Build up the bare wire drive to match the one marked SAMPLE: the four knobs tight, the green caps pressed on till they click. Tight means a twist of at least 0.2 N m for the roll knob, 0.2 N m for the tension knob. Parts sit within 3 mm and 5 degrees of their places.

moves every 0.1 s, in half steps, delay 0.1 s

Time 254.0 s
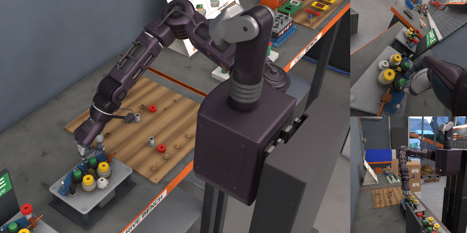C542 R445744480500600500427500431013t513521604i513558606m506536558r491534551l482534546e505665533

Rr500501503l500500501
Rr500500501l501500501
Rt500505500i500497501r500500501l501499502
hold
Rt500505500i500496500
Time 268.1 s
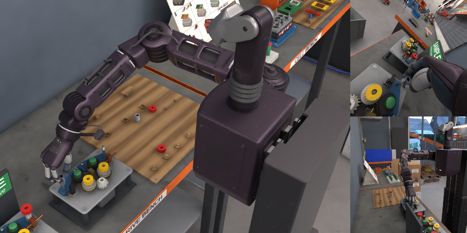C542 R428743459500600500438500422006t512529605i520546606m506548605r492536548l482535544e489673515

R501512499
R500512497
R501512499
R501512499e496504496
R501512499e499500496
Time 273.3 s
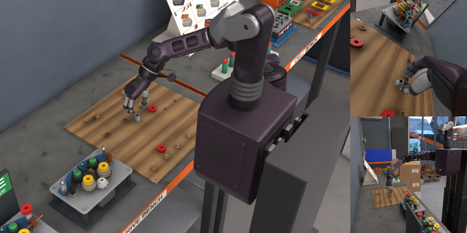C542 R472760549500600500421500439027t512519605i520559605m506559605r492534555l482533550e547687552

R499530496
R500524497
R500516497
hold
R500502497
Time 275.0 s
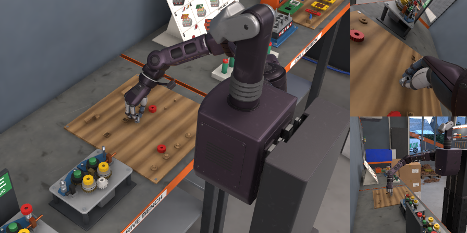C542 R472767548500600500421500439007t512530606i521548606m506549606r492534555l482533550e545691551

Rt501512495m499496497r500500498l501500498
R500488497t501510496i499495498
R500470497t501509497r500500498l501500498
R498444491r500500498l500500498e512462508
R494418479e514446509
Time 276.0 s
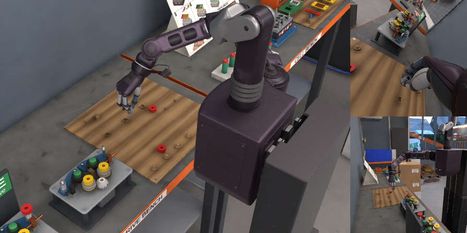C542 R467745534500600500422500437005t512531604i520549606m505549605r492534550l482533545e546678552

R463458395500494500500
R465458394500494500500
R463460392499494499500i499494498r499501499l500501499
R463468395e433460472
R466480401499496501500e432464468
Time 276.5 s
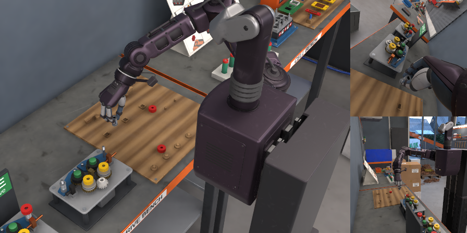C542 R458736508500600500426501433005t512531604i520549605m505549605r492535548l482534544e532667549

R471494413499496501500e436472466
R477508431500496500500r500501499
R486518453
R493520474
R498514489
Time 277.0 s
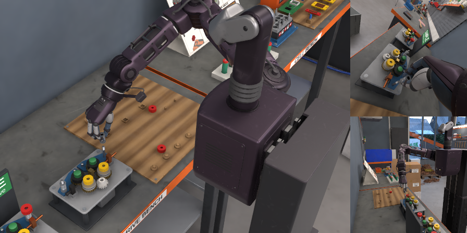C542 R452736492500600500427501431005t512531604i521548605m505549605r491536547l482535543e517662541

hold
hold
R500500497
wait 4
R501502499
R504506499
R504510499
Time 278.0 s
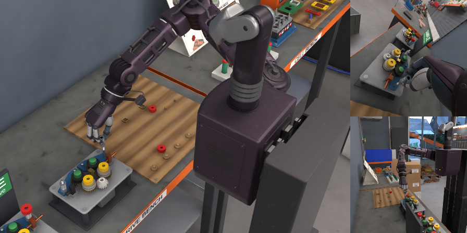C542 R452738491500600500427500431005t512531604i521548605m505549605r491536547l482535543e516663540

R504510499
R504510499
R504510499
R503512497
R501514499
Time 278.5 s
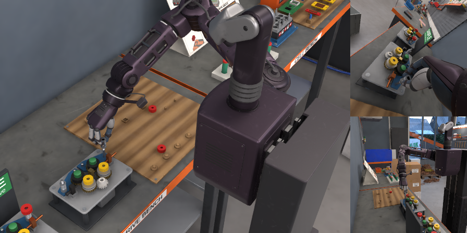C542 R452740492500600500427500431005t512531604i521548605m505549605r491536547l482535543e516664541

R500514497
R500512497
R500512497
R501512499t502508497i498493497
R501512499
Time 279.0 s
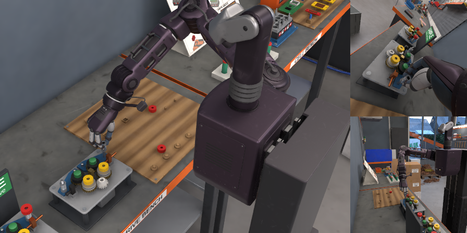C542 R452744492500600500427500431005t512532604i521548605m505550605r491536547l482535543e515666541

R500512497
R502512496
R503512497
R501512499
R501512499
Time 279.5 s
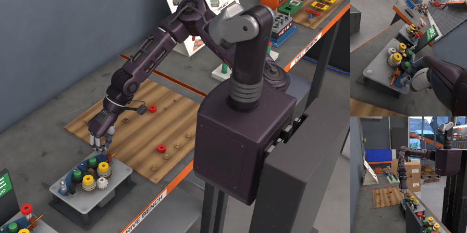C542 R452747492500600500427500431005t512531604i520548605m505550605r491536547l482535543e514668540

R501512499
R501512499e504514504
R501512499e504518504
R501508499e503514503
Re501506501
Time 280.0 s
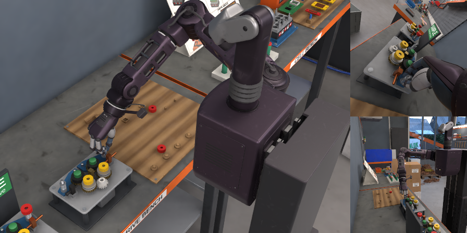C542 R452750492500600500427500431005t512531604i520548605m505550605r491536547l482535543e514671541

hold
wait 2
Rt501504499i499497499m500497499
R501498499t500501500i500499500m500499500
R501496499t500498500i500502500m500502500
Rt500496500i500504500m500504500
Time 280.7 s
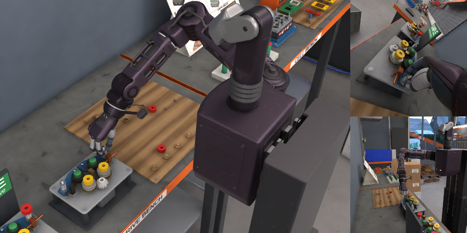C542 R452750492500600500427500431006t512531604i520549605m505550605r491536547l482535543e514671541

R500496497t500490500i500509500m500509500r500500501l500500501
R500492497t501489500i500511499m500511499r500500503
R502478496i500507500m500506500r500499503l500498504
R507462499r500498505l500499503
R529452514500498500500r500499503l501498503
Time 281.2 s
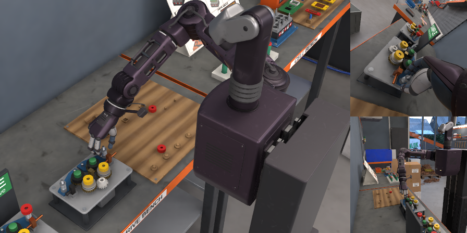C542 R453748492500600500427500431028t512520604i520560605m505561605r491535550l482534545e515670541

R557452529500494500500r500500503l501499502
R580474543500492500500r500500502l501499502
R593500550500490500500e598506538
R598518553500490500500r500500502l500500501
R597522552500490500500
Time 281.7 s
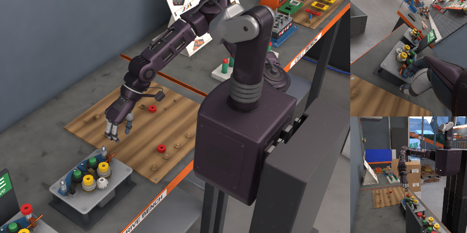C542 R467741500500600500430500428029t513519604i520561605m505561605r492534554l482532549e532667549

R598528551501490499500r500500501
R594534549500490497500l500501501
R575552540500490497500
R551566529500490500500
R526568514
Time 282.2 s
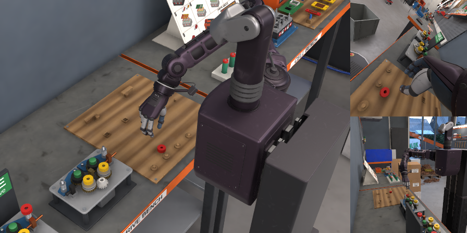C542 R489749512500600500437500423029t513519604i520561605m505561605r492534555l482533550e557675553

R511560506
R503542500501498499500
R500526497
R500512497
hold
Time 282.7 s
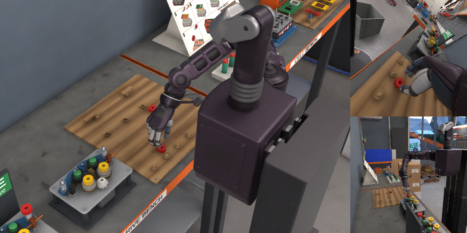C542 R493762515500600500439500420029t513519604i520561605m505561605r492534555l482533550e558682553

R499500499
hold
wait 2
R500510497t500496500i499503500m501503500
R500522497
R500530497
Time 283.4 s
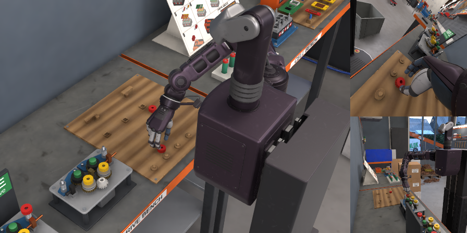C542 R493763515500600500439500421033t513517604i520562605m505562605r492534555l482533550e557683552

R500530497i500501500m500501500
R499524499
R499516499
R499508499
hold
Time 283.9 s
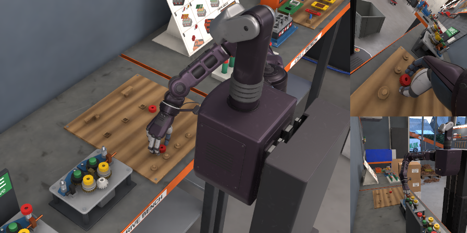C542 R493769515500600500439500421036t512515604i520564605m506564605r492534555l482533550e555686552

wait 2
R500500497t500505500i500495500m500494500
hold
Ri500495500m500494500
Rt500504500i500495500m500494500
Ri500495500m500494500
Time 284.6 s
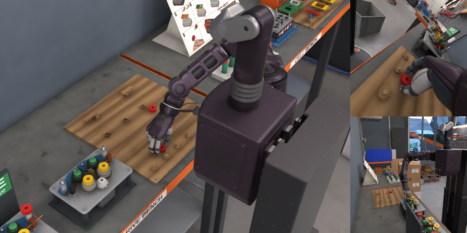C542 R493770515500600500439500421026t513519604i520559605m505558606r492534555l482533550e555687552

Rt500503500i500495500m500494500
Rt500501500i500499500m500498499
Rt501507499i500498499m500497498r500500499l500500499
Rt501512497i499496498m499496497r500500497l500500498
Rt501513497m499495498l501500498
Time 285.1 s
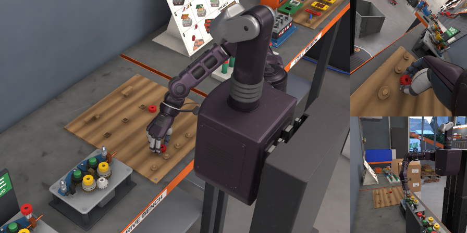C542 R493770515500600500439500420022t513519605i520555606m506554606r492534555l482533550e555687552

R500488497t501513497i499494499m500494498l501501498
R500468497r500500498l501501498
R497440494m500493498r500500498
R492410491r500500498l500500498
R477398478499502499500e500450503
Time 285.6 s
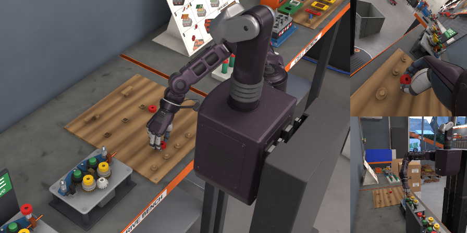C542 R493764514500600500439500420021t513521604i520555606m506554605r492534551l482534547e557684552

R454406459r500500498l500500498e466450501
R432422441e431454499
R419438430e408460492
R415450426r500501498l500501498e399462485
R412458423
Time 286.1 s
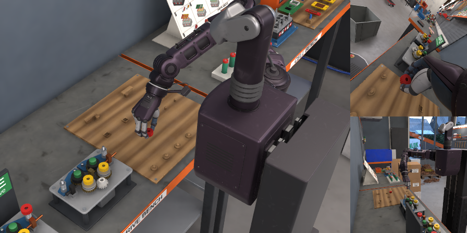C542 R481743504500600500439500421020t513521604i520555606m505554606r492534549l482534544e547672552

R413470420
R410480420
R408490419499502501500r500501499e393490449
R408496419e396494441
R408498419
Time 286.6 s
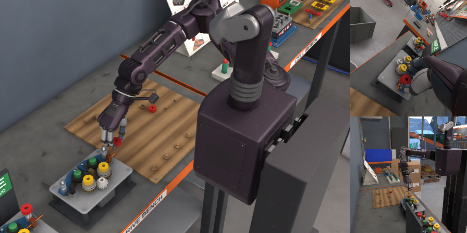C542 R459736486501600500438500421020t513521604i520555606m505554606r492535547l482535543e519667543

R408498419
R411500421
R414500424501502501500e424514423
R426504435e438516430
R441512448e456518443
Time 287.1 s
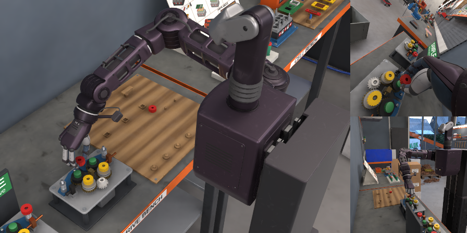C542 R437736467501600500438500422020t513521604i520555606m505554606r492536547l482535543e497670526

R462520465
R479522484
R492516494
R499508499
hold
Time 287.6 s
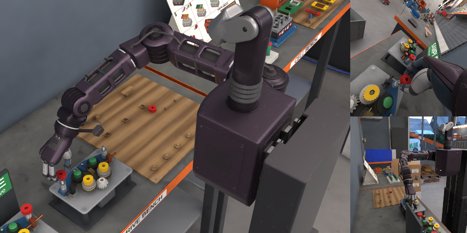C542 R427740459501600500438500422020t513521604i520555606m505554606r492536547l482535543e490675517

hold
R501500499
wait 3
R501502499
R501506499t500512497m500494498
R501510499
R501512499
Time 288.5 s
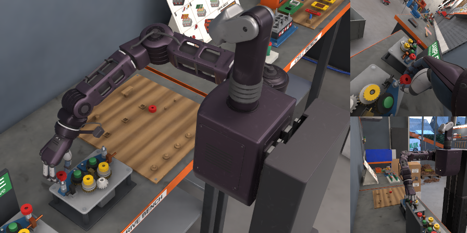C542 R428741459500600500438500422020t513521604i520555606m505554606r492536547l482535543e490675517

R501512499
R501512499
R501512499
hold
hold
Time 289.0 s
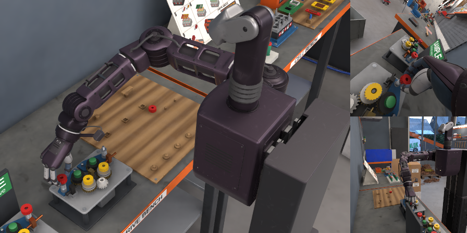C542 R428744459500600500438500422020t512522604i520555606m505554606r492536547l482535543e490677517

R501500499
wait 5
R506498503t501507499i500496499m500496499
R508496506t500501500i500499500m500499500
R511496509t500498500i500501500m500501500
R511498515t500495500i499503500m500502499
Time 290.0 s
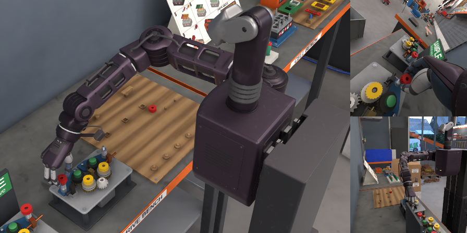C542 R428744460500600500438500422022t512522604i520557606m506557607r492536547l482535543e490677517

R497500530t500492500i499506499m500506499r500499501l500500501
R484500545t500496500m500504498r500498503
R490500548i499499498r500499505l500499503
R511500536i499493498m500500499l501498505
R538500511i500493499r500500502
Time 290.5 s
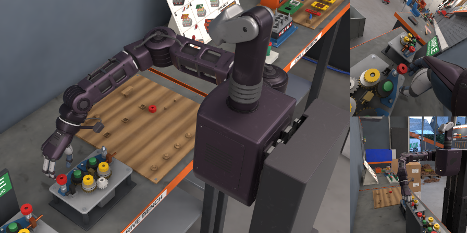C542 R427744468500600500437500422037t512516604i520567605m506564605r492534550l482534545e492680520

R553498487i500495500r500500503l500500503
R555500460l500500501e504464504
R545500445r500500503l500500502e491464487
R521504443i501502501m501503502e481480474
R490506454i501502501m501508503
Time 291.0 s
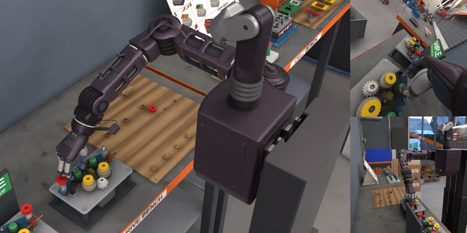C542 R437743463499600500437499422029t512516604i519560605m505556603r492534555l482533549e495673524

R464506482m501509503
R446504509i500501500m501509503
R445502537m500507502
R456504549
R482502549m499497499
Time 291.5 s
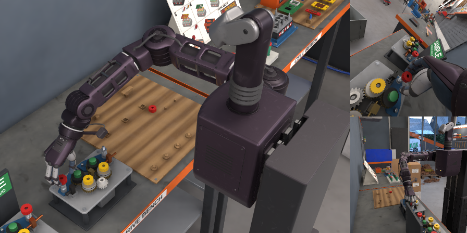C542 R428744462500600500438500422039t512516604i521568606m506568607r492534555l482533550e491678519

R510500537i498492499m499496498
R539500513i499492499m499496499e517480525
R553498487e515466519
R554498461t501500500i501497500e504464504
R543500446e493468490
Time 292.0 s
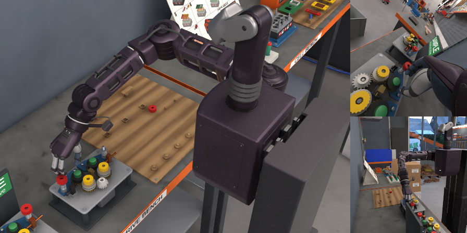C542 R433744468500600500437500422032t512516604i519559604m504562605r492534555l482533550e495677524

R521504443i501502501
R493506452i501502500m501509502
R464508479i500502500m502510503
R446506509m501511503
R443502536m500509502
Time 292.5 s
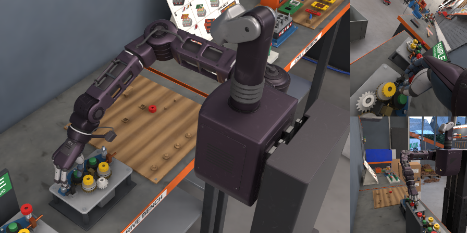C542 R434744459500600500438500422033t513516604i520562605m507562605r492534555l482533550e492674520

R454504551m499502500
R481502550m499498500
R511500539i499493499m499496499
R538498511i500492499m499495499e517480525
R552498485i500495500e515468519
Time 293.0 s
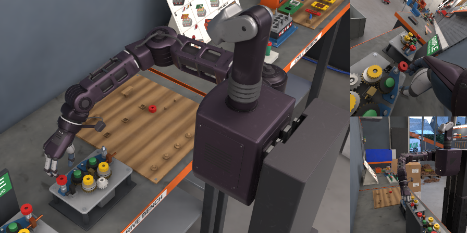C542 R428744469500600500437500422036t513516604i519564605m506565605r492534555l482533550e493680522

R554500461e505464506
R543500446
R521504443i501503500m501504501
R492506453m501509503
R464506482i500503500m502510503
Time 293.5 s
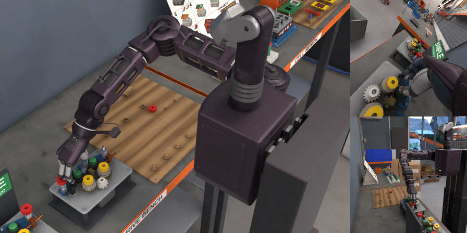C542 R437744461500600500437500422029t513516604i520561605m505555603r492534555l482533550e494673523

R446506509m501511504
R443502536m500509502
R453504552m499502501
R480502552i499497500m499498500
R508502539i498492500m499495499e519498523
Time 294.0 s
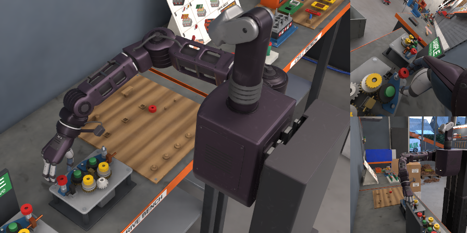C542 R427744465500600500438500422040t513516604i521569605m506568607r492534555l482533550e492680520

R538500511i499492500
R552498485i500497500
R553500460i501500500m500498500
R543500444i502504500m500499500e491464487
R522504441i501503500m501503501
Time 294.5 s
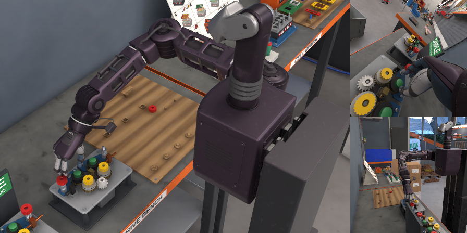C542 R435744466499600500437499423030t513516604i519560605m504556604r492534555l482533550e496676525

R493506452m501510502
R463506480m502511503
R444506511m501510502
R443502539m500507501
R457502553m499500500
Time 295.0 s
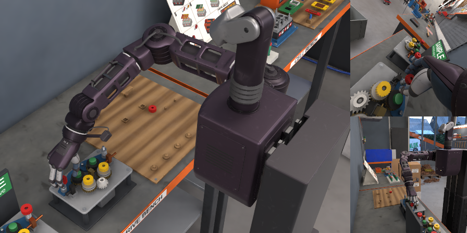C542 R430745460500600500438500422037t513516604i520563605m507568606r492534555l482533550e492677519

R482500552m499497500
R511502539i498492499m499496499
R538500509i499493499m499496499e516482523
R552498482e512468519
R555498457i501499500e504460504
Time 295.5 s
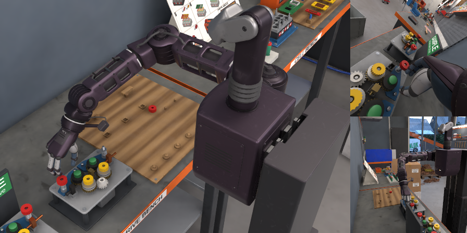C542 R430745469500600500437500422033t513516604i518559604m505564605r492534555l482533550e494680523

R546500441i502504501e489464485
R522504439i501503501
R493506452m501509503
R461506484m502508503
R447502513m501503501
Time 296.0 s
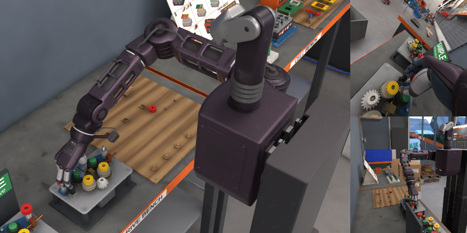C542 R436745459500600500437500422033t513516604i520562605m505562605r492534555l482533550e493673521

R447500540
R458500555
R481500556m499496499
R508500541i498492499
R539500510i499494499e519480526
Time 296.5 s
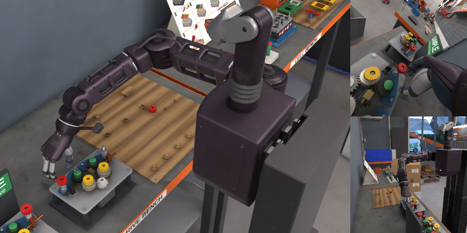C542 R426745468501600500438500422035t513516604i520564606m506564605r492534555l482533550e492681520

R555498480i500499500e512466519
R556498454e503458503
R545500437i502505501e488466484
R525506436m501503501e480480472
R493508449501496499500m501510504
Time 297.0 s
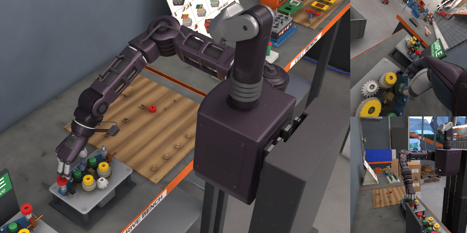C542 R437744463499600499437499422030t513516604i520562605m504555602r492534555l482533550e495674524

R456506478501484499500m501508503
R438502500501472499500m501502500
R454502507499476499500m500499499
R483502502499488501500
hold
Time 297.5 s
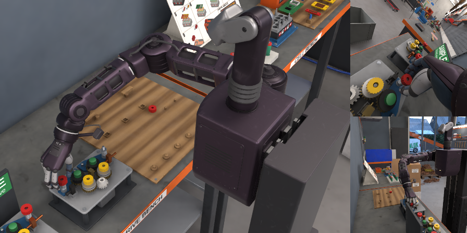C542 R428746459501600500449500414034t513516604i520563605m505563605r492534555l482533550e490682517

R503498497
hold
hold
hold
Rt500505500i500495500m500496500
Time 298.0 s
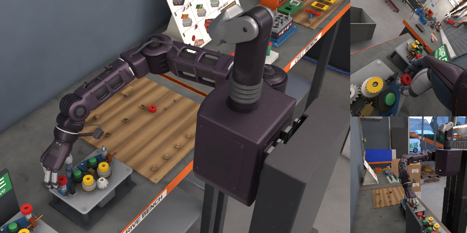C542 R428746459500600500449500414034t513516604i520563605m505563605r492534555l482533550e490683517

hold
Ri500495500m500496500
Rt500504500i500495500m500496500
Ri500495500m500496500
Rt500499500i500499500m500496500
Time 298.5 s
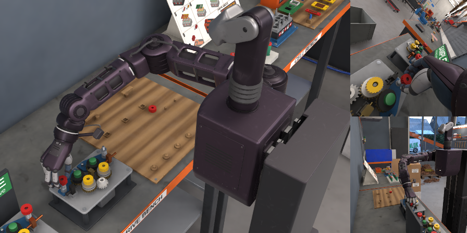C542 R428746459500600500449500414023t513521604i520557606m505557605r492534555l482533550e490683517

Rm500498500
Rt501513497i498492498m500495498r500500499l500500499
Rt502526491i498486495m500489495r500500497l500500498
Rt502525491i498486495
R501498499500510500500i498486495l501500498
R500498497500530500500m499489496r500500498l501501498
R500498497500546500500t502524491r500500498
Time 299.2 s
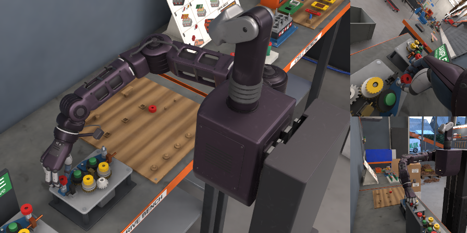C542 R428746459500600500447500415019t513523604i521555605m505555605r492534552l482533548e490682517

R501498499500554500500r500500498l500500498
R500500500500554500500e493454487
R500500500500554497500t507527489i497485495m500486494r499500498l500500498e500492500
R500500500499554499500t509530487i497484495m500484493r499500498
R499500501500556500500t510532485i497483494m500483492l500500498
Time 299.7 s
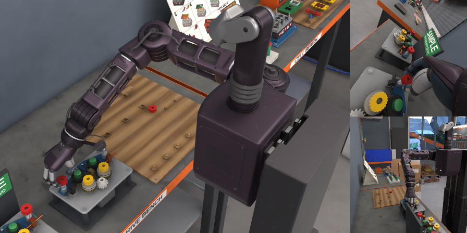C542 R428746459501600500417500444018t508524604i521554605m505556605r492534550l482534545e489672515

R499498501501556501500t511532485m499483492r500501499l500501499
R500498500500556500500r500501499l500501499
R499498501500548500500t512532485r500501499
R500498500500536500500
R499498501500524500500t514532485r500501499
